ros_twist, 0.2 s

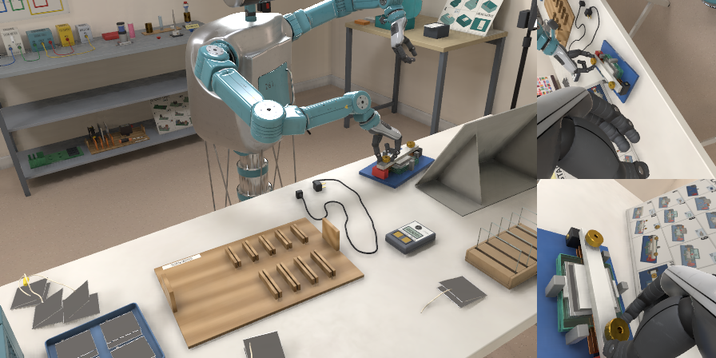R 560 -67 71, 0 0 -100, 88 48 0, 11, tips 16 28 124, 15 65 125, 6 44 69. L 496 368 271, 61 29 -73, 0 93 36, 22, tips 15 -28 124, 24 -65 125, 7 -66 125. Base. Camera 959 -1382 785, -47 73 -50, 86 51 -6

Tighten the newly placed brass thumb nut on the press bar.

right_twist: {linear: {x: 0.000, y: 0.000, z: 0.000}, angular: {x: 0.00, y: 0.00, z: 0.00}}
right_gripper: {position: 0.017}
right_thumb: {thumb_x: -0.007, thumb_y: -0.046, thumb_z: 0.007}
right_index: {index_x: -0.004, index_y: 0.042, index_z: 0.006}
right_middle: {middle_x: 0.000, middle_y: 0.000, middle_z: 0.000}
left_twist: {linear: {x: 0.000, y: 0.000, z: 0.000}, angular: {x: 0.00, y: 0.00, z: 0.00}}
left_gripper: {position: 0.022}
left_thumb: {thumb_x: 0.000, thumb_y: 0.000, thumb_z: 0.000}
left_index: {index_x: 0.000, index_y: 0.000, index_z: 0.000}
left_middle: {middle_x: 0.000, middle_y: 0.000, middle_z: 0.000}
cmd_vel: {linear: {x: 0.000, y: 0.000}, angular: {z: 0.00}}
